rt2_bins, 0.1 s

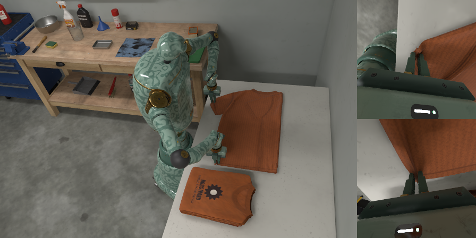R 348 -237 14, 0 1 -100, 100 0 0, 10. L 224 262 14, 1 0 -100, 100 -2 1, 9. Base. Camera 627 -1266 1486, -29 64 -71, 95 27 -14

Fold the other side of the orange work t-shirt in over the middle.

0 128 128 128 128 128 128 239 128 128 128 127 128 128 241 128 128 128
